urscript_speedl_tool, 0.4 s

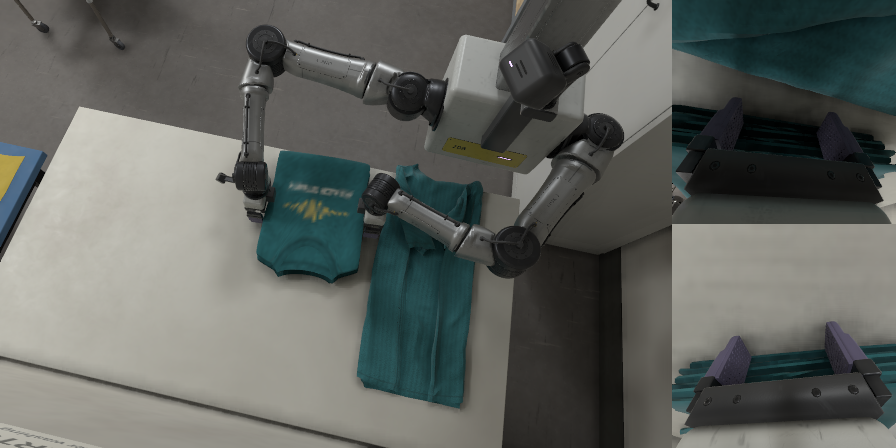R -176 1118 460, 0 100 0, 14 0 99, 92. L 142 1103 414, 0 100 0, -14 0 -99, 93. Base. Camera 1138, 3 94 34, 100 -3 0

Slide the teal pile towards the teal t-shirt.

speedl(in_tool([-0.007, -0.001, -0.002, -0.02, -0.01, 0.01]), a=5) # right
rq_move(5) # right
speedl(in_tool([0.000, 0.000, 0.000, 0.00, 0.00, 0.00]), a=5) # left
rq_move(3) # left
set_base([0.000, 0.000, 0.000])
